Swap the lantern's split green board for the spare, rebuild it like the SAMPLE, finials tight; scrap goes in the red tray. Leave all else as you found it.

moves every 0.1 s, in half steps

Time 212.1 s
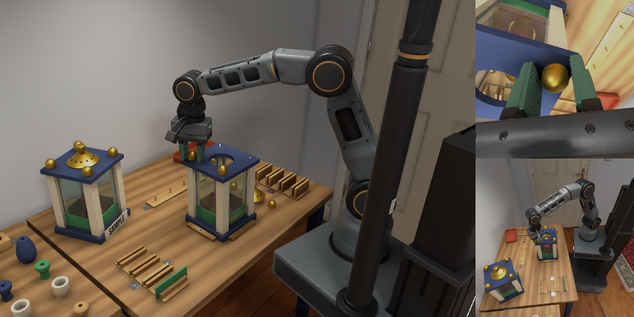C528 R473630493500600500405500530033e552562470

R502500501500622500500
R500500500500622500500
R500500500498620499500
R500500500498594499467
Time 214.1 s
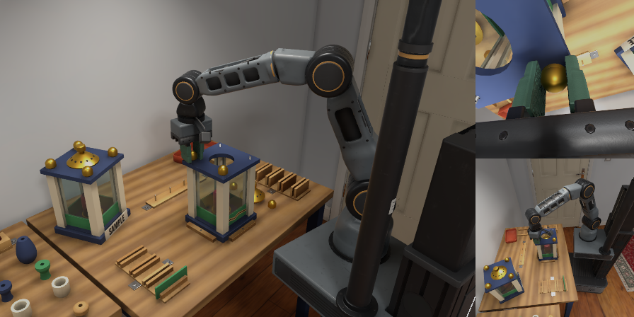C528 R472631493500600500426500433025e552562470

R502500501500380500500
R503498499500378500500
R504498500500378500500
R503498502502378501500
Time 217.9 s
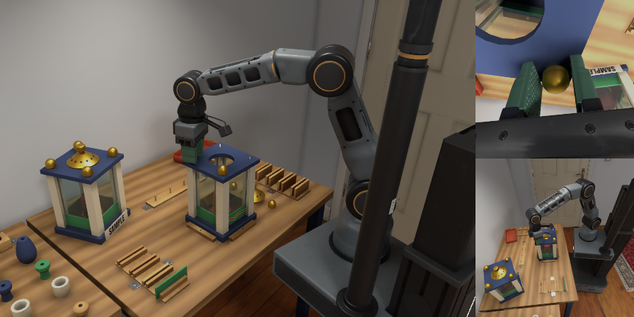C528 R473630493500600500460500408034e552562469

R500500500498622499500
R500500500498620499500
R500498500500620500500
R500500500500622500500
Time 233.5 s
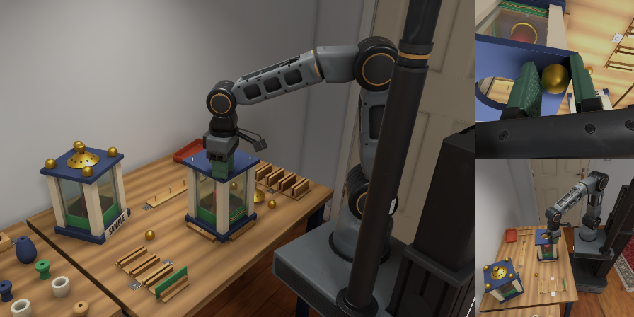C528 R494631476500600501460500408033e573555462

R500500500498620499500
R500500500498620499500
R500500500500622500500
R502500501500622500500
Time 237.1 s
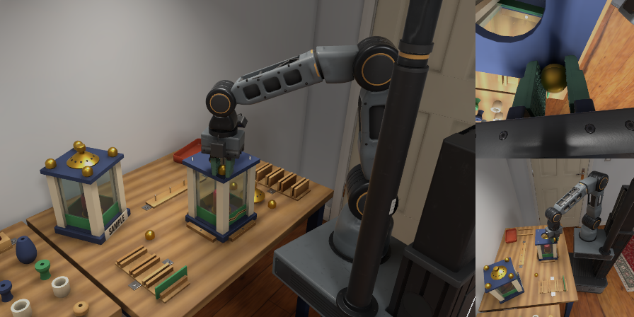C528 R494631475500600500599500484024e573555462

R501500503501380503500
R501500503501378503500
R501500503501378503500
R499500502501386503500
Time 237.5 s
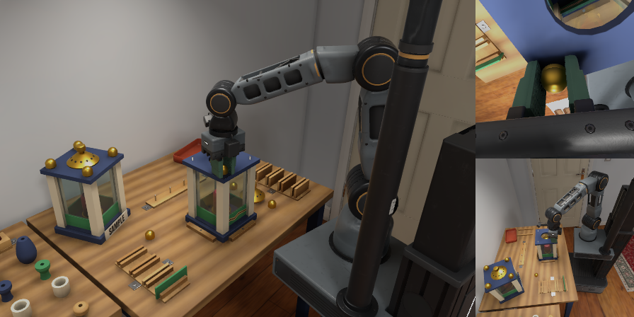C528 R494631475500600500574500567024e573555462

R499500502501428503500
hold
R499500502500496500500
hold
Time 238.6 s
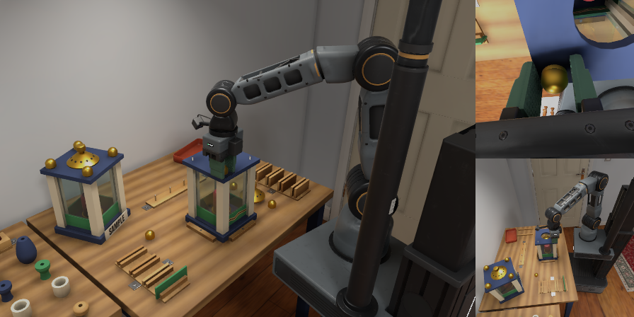C528 R494631476500600500558500581033e573555462

R500498500500508500500
R500500500500550500500
R500500500500594500500
R500500500500616500500
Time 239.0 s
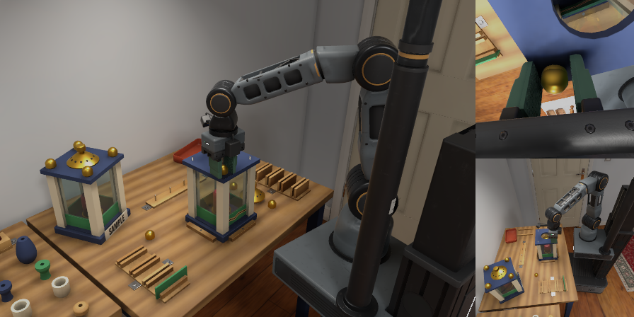C528 R494631476500600500583500556033e573555462

R500500500500620500500
R500500500498622499500
R500500500498622499500
R500500500500622500500
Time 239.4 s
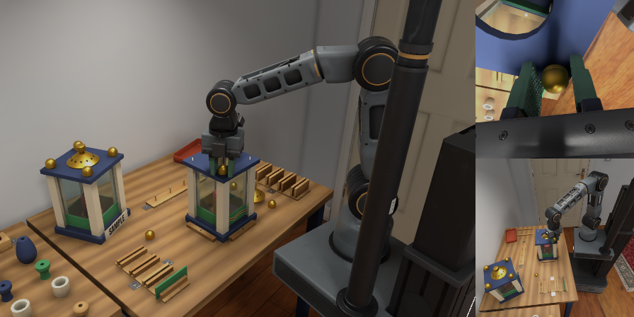C528 R494631475500600500595500470033e573555462

R502500501500622500500
R502500501500620500500
R499500502498620499500
R498500499498622499500
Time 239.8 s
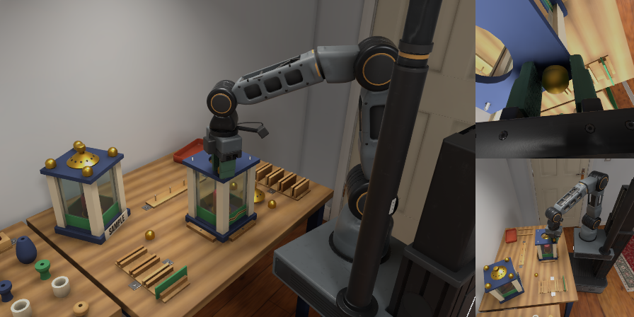C528 R494631476500600500537500407033e573555462

R500500500498622499500
R500500500500622500500
R500500500500622500500
R500500500498620499500
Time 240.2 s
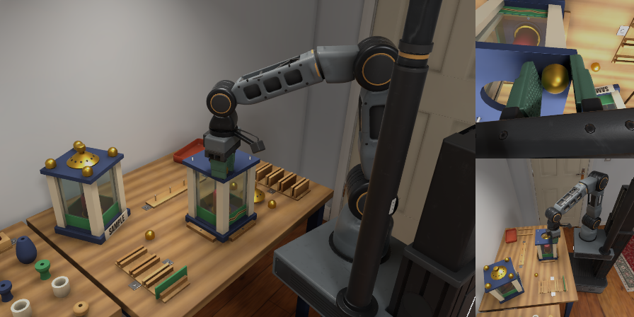C528 R494631476500600500450500414033e573555462

R500498500498620499500
R500498500500622500500
R500500500500622500500
R502500501498622499500
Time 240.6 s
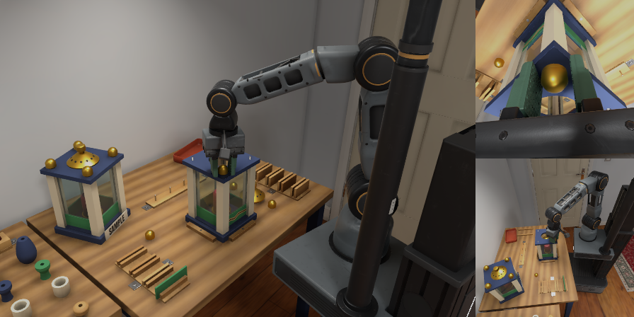C528 R494631475500600500401500485033e574555462

R500500500498622499500
R500500500500622500500
R500500500500620500500
R500500500498620499500
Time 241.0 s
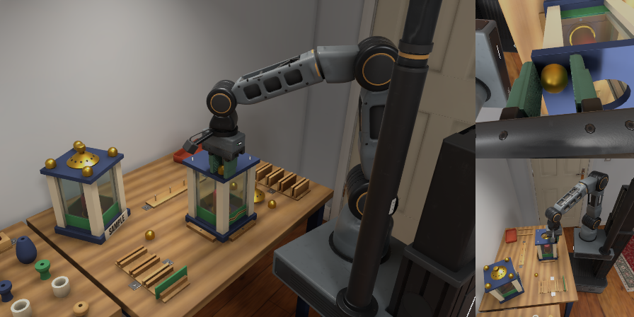C528 R494631476500600500426499568033e573555462

R500500500498614499467
R500500500500572500500
R502500501500526500500
R500500500500504500500
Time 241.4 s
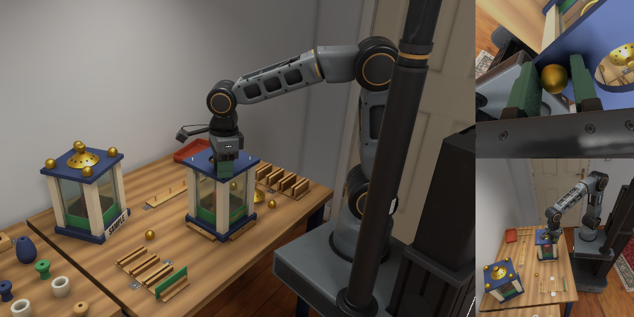C528 R494631476500600500472500596031e573555462

hold
hold
R499500502500492500500
R499500502502450501500
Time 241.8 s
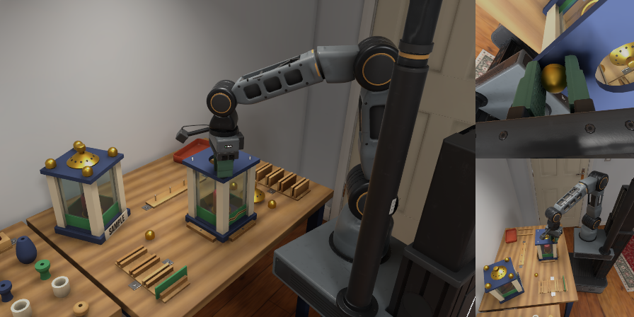C528 R494631475500600500470500596024e573555462

R499500502502404501500
R499500502502382501500
R500500500502380501500
R500500500502378501500
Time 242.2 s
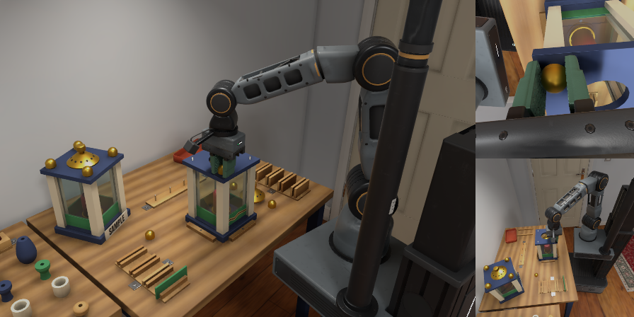C528 R494631476500600500412500547024e573555462

R500500500502378501500
R500500500502378501500
R500500500500380500500
R500500500500378500500
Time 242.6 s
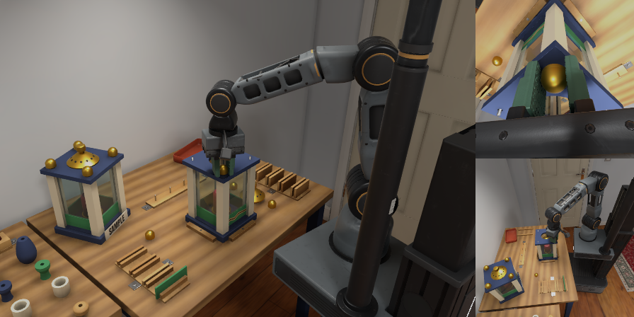C528 R494631476500600500408500460024e573555462

R500500500499378502500
R502500501499378502500
R502500501501380503500
R502500501502380501500
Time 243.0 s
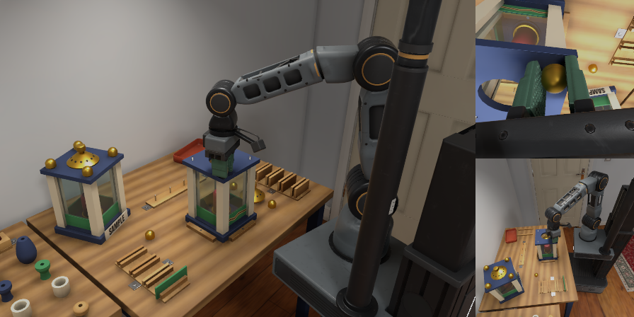C528 R493631475500600500474500404024e573555462

R502500501500378500500
R502500501500378500500
R502500501502378501500
R502500501502378501500
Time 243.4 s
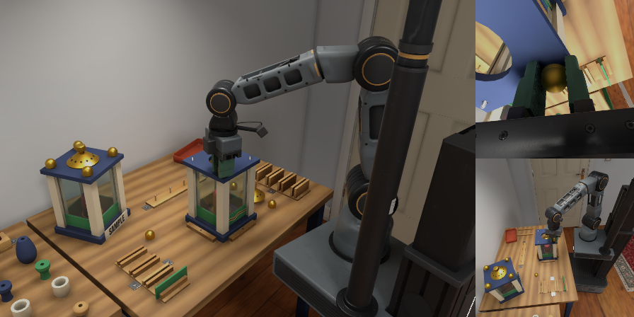C528 R494631475500600500559500419024e573555462

R501500503502380501500
R501500503502380501500
R501500503502378501500
R501500503502378501500
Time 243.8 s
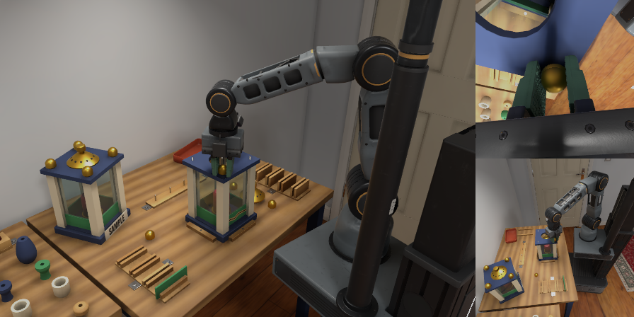C528 R494631475500600500600500495024e573555462

R501500503501378503500
R501500503501378503500
R499500502501388503500
R499500502502428501500
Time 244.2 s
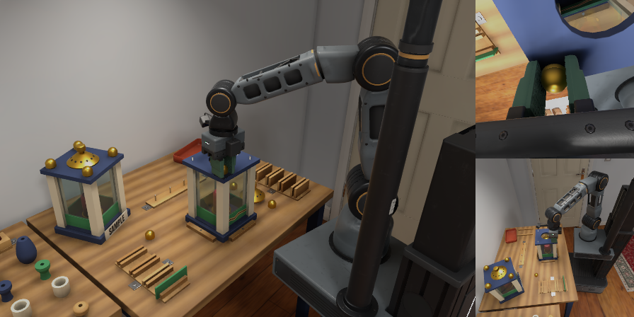C528 R494630475500600500568500573024e573555462

hold
hold
hold
R499500502500500500510
R499500502499500502509
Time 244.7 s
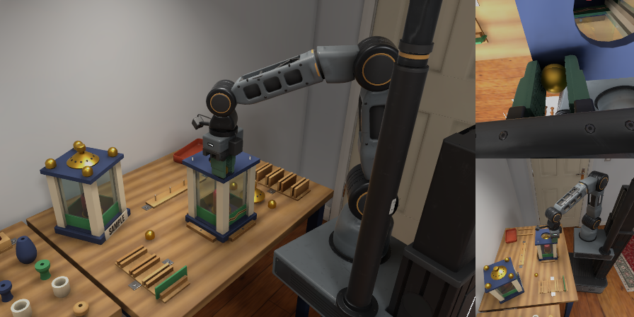C528 R494630475500600500558500581024e573555462

hold
hold
R500500500500528500500
R500500500500576500500
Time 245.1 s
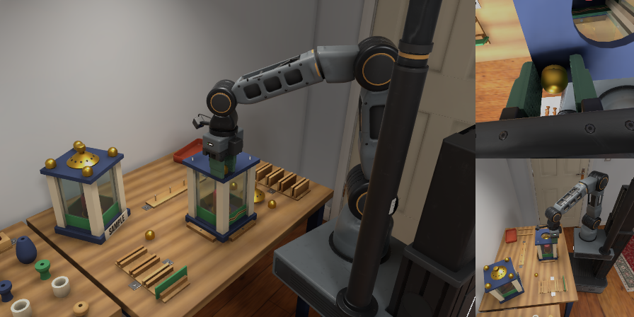C528 R494631476500600500564500577033e573555462

R500500500501608498500
R500500500498620499500
R500500500498622499500
R502498501500622500500
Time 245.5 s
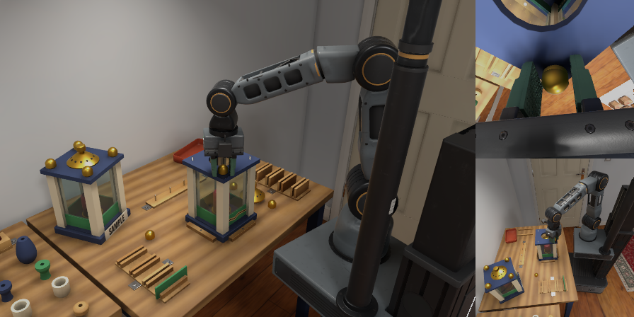C528 R494631476500600500600500503033e573555462

R500500500500620500500
R500500500498620499500
R500500500498622499500
R500500500498622499500
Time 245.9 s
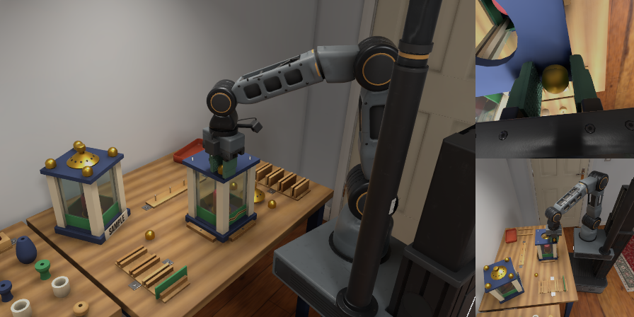C528 R494630476500600500565500424033e574555462

R500500500500622500500
R500500500501622498500
R500500500498620499500
R500500500498620499500
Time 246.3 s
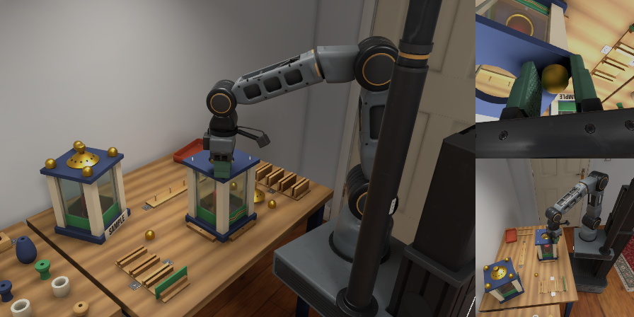C528 R494631475500600500482500402033e573555462

R500500500498622499500
R500500500500622500500
R500500500500622500500
R500498500500620500500
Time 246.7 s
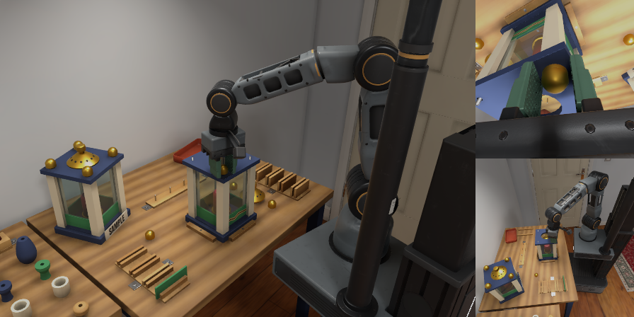C528 R494631476500600500412500453033e573555462

R500500500498620499500
R500500500498622499500
R500500500500622500500
R500500500500620500500
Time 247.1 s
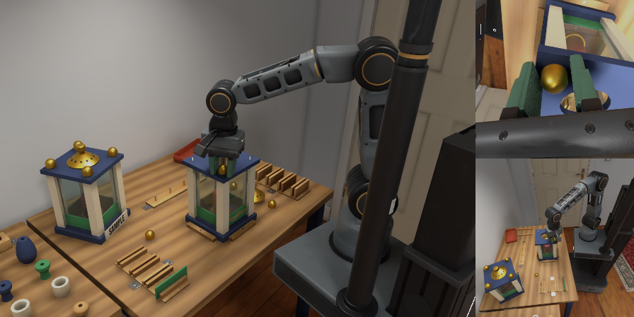C528 R494630476500600500408500540033e573555462

R502500501500622500500
R502500501500622500500
R500500500500594500467
R500500500500546500500
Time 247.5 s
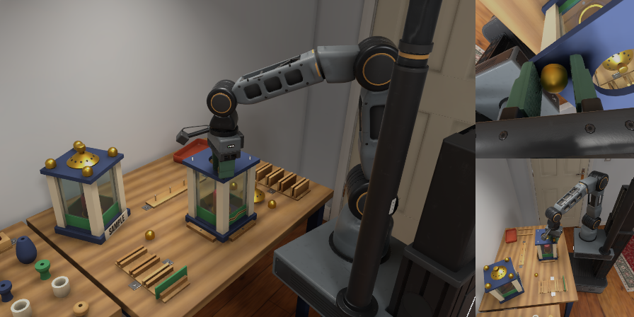C528 R494631476500600501467499594033e574555462

hold
hold
R500500500500500500500
hold
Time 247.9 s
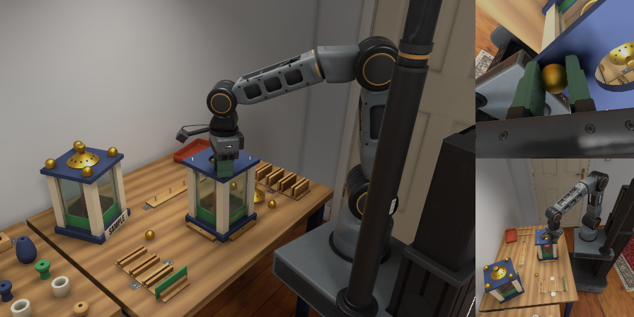C528 R494631475500600501472499596025e574555462

hold
hold
R499500502500474500500
R499500502500426500500
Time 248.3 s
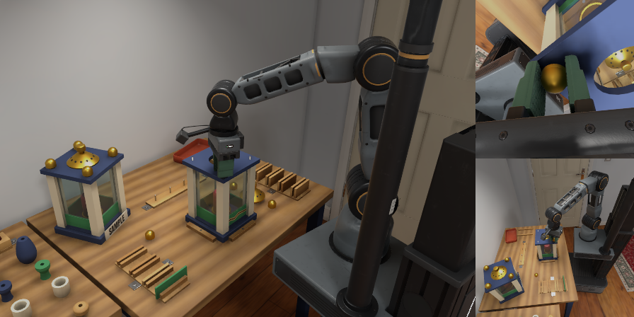C528 R494631475500600500459499591025e574555462

R499500502500390500500
R500500500500380500500
R500500500500378500500
R500500500500378500500
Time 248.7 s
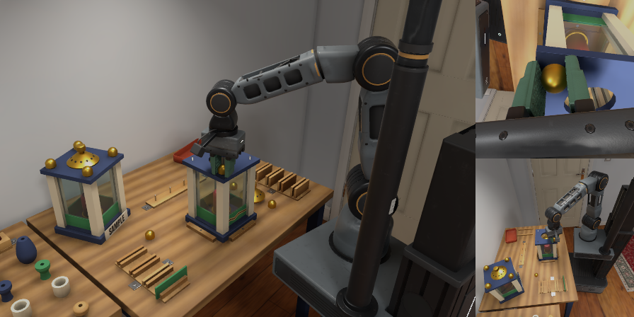C528 R494630476500600500403500526025e573555462

R500500500502378501500
R500498500501378503500
R500498500499378502500
R500500500500380500500
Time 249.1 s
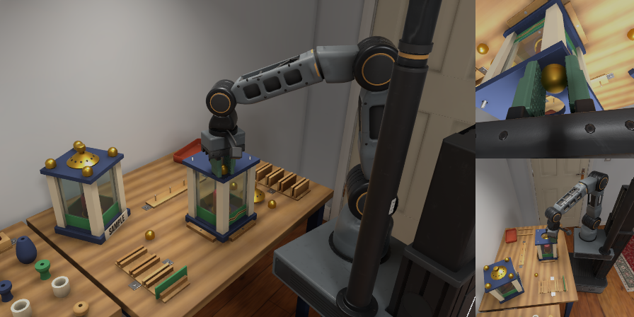C528 R494630476500600500419500441025e573555462

R500500500500380500500
R502500501499378502500
R502500501501378503500
R502500501502378501500
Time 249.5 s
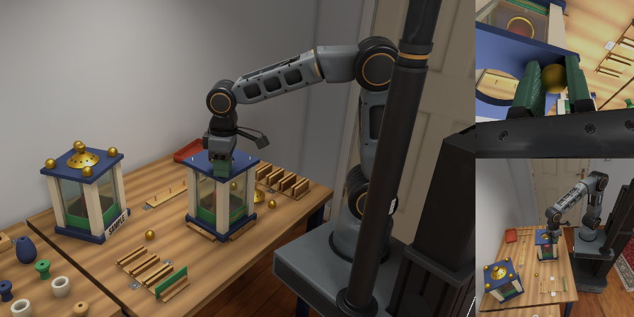C528 R493630475499600500496500400025e573555462

R502500501500378500500
R502500501500378500500
R502500501502378501500
R501500503502380501500
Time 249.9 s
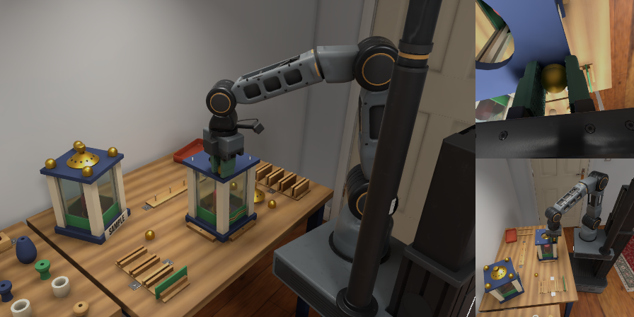C528 R494630475500600500575500434025e573555462

R501500503502378501500
R501500503502378501500
R501500503502378501500
R501500503501378503500
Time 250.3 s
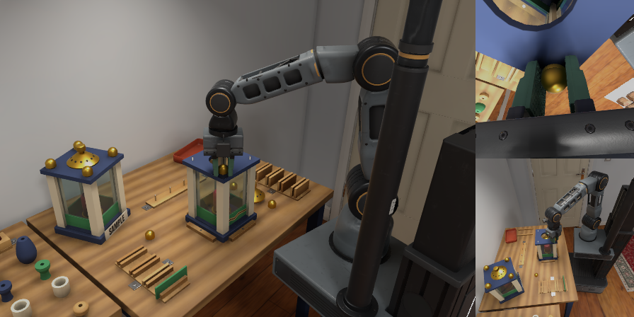C528 R494630475501600500598499518025e573555462

R499500502501378503500
R499500502501380503500
R499500502501406503500
R499500502501452503500
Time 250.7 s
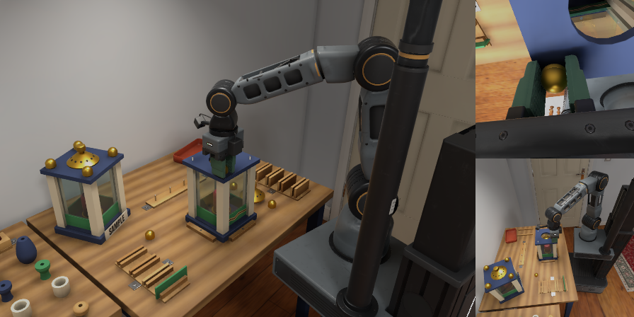C528 R494630475500600500560500580025e573555462

hold
hold
R499500502500502500510
R499500502500502500508
hold
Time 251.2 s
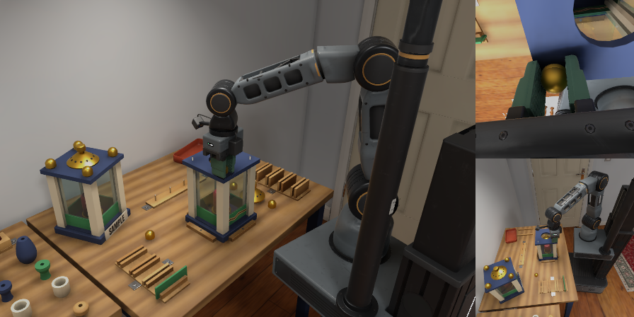C528 R494630475500600500558499581026e573555462

hold
R500500500500508500500
R500500500500550500500
R500500500500594500500
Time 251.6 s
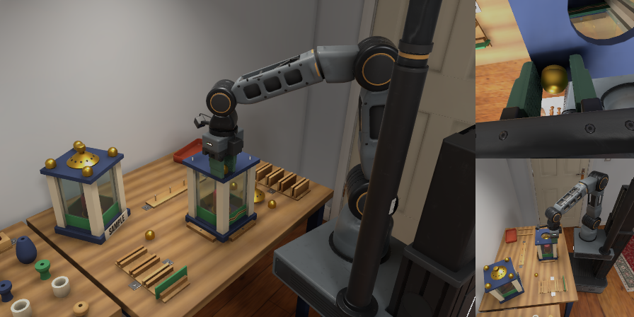C528 R494630476500600501570500572033e573555462

R500498500500616500500
R500498500500622500500
R500500500498622499500
R500500500498622499500
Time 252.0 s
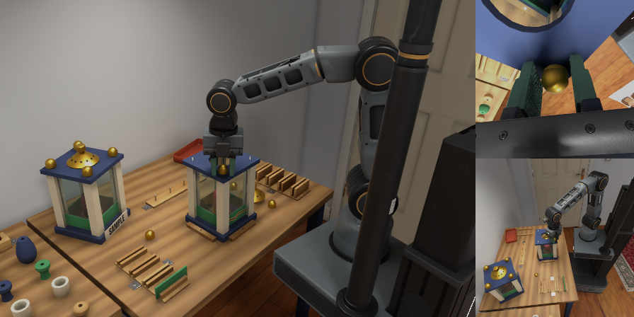C528 R494630476500600500600500492033e573555462

R500500500500622500500
R500500500500622500500
R500500500500620500500
R499500502498620499500
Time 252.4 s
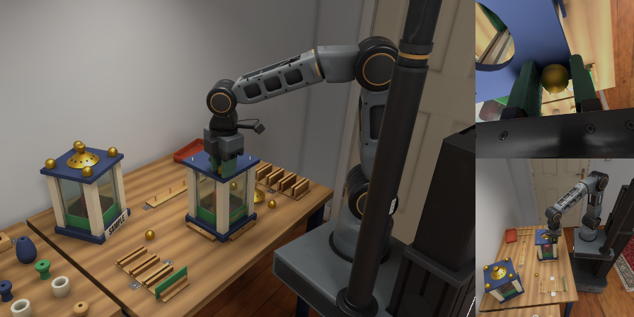C528 R494630476500600500556501417033e574555462

R500500500498622499500
R500500500500622500500
R500500500500622500500
R500500500498622499500
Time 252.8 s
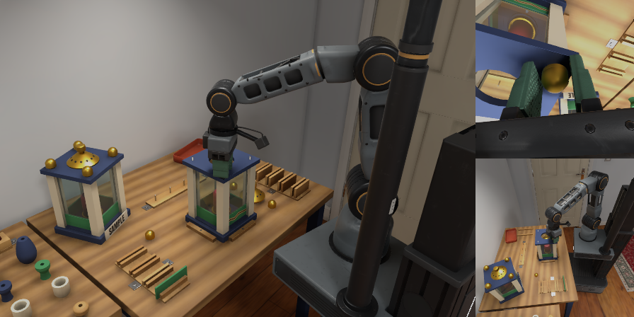C528 R494630476500600501470500405033e574555462

R502500501498620499500
R502500501500620500500
R500500500500622500500
R500500500498622499500
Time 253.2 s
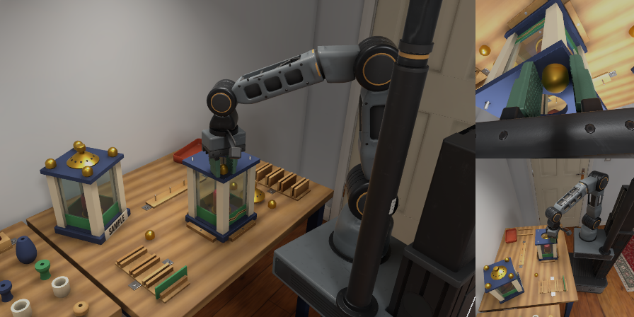C528 R494630476500600500407500463033e574555462

R500500500498620499500
R500500500500622500500
R500500500500622500500
R500500500500622500500
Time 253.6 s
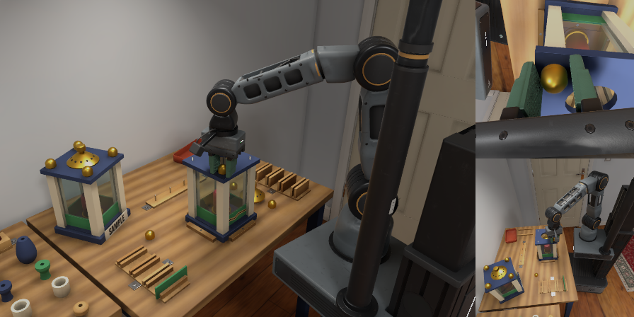C528 R494630476500600500413500550033e574555462

R500500500498620499500
R500500500498612499467
R500500500500572500500
hold
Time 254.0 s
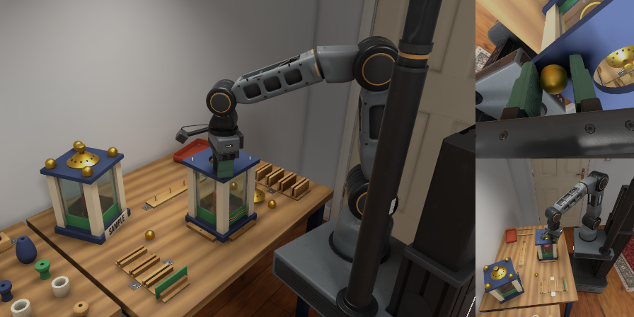C528 R494630476500600500470500595028e573555462

R500498500500504500500
hold
hold
R500498500500492500500
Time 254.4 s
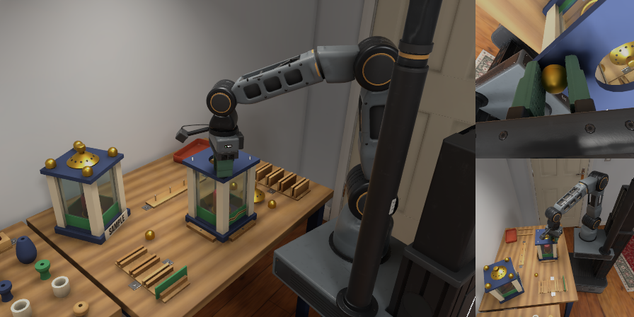C528 R494630475500600500472500596025e573555462

R500498500500450500500
R500498500502404501500
R499498502502382501500
R499498502500380500500
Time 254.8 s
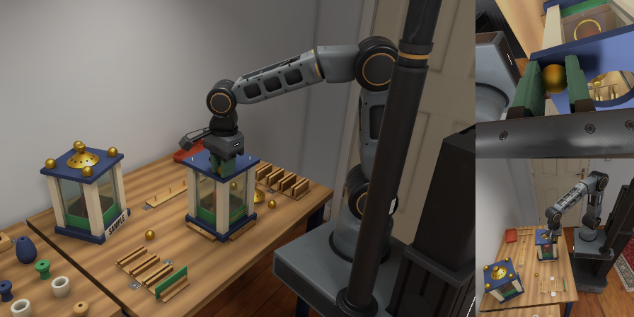C528 R494630475500600500424500565025e573555462

R499498502502380501500
R500498500502378501500
R502498501502378501500
R502498501499378502500
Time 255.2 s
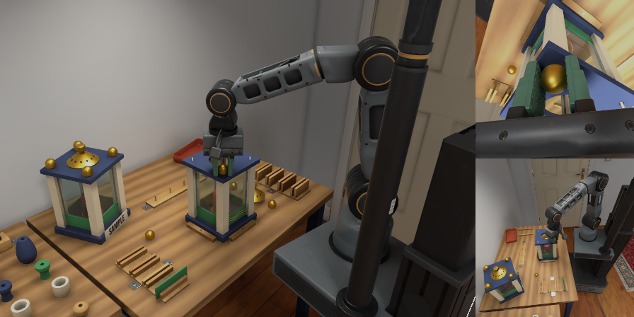C528 R494630475500600501402500482025e573555462

R502498501500378500500
R500498500500378500500
R500498500501378503500
R499498502501380503500
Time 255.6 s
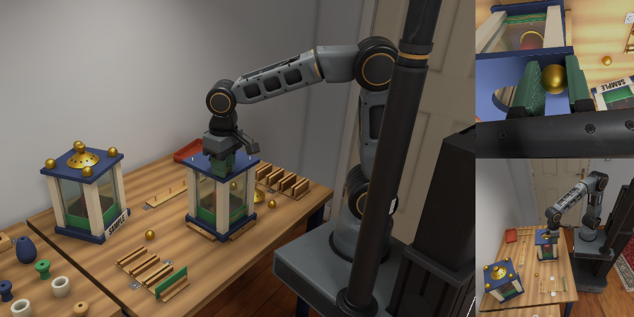C528 R494630475500600500453500412025e574555462

R499498502500380500500
R500498500500378500500
R502500501502378501500
R502500501502378501500
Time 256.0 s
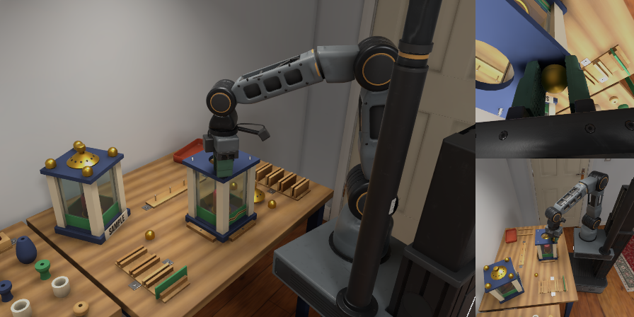C528 R494630475500600500539500408025e574555462

R501498503500378500500
R501498503502380501500
R500500500502380501500
R500500500502378501500
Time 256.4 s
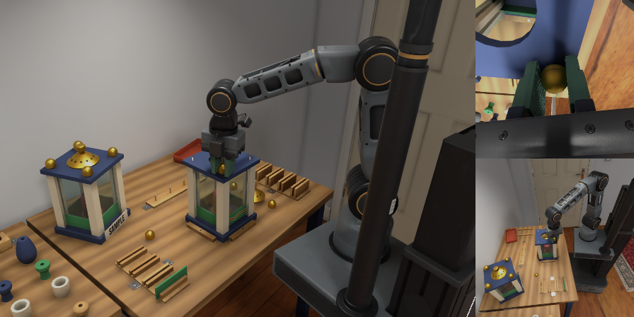C528 R494630475500600500596500473025e574555462

R500498500500378500500
R502496501500378500500
R500498500500378500500
R500498500502388501500
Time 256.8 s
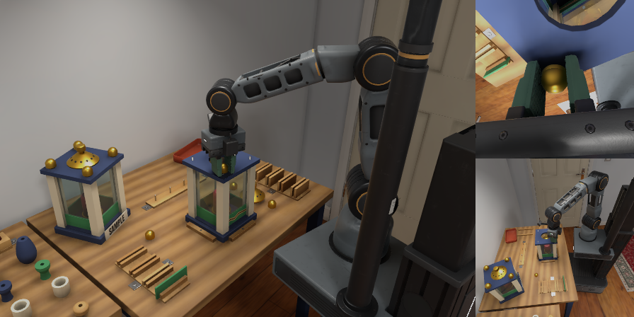C528 R494630476500600500581500559025e574555462

R500498500499428502500
hold
R499500502500496500500
hold
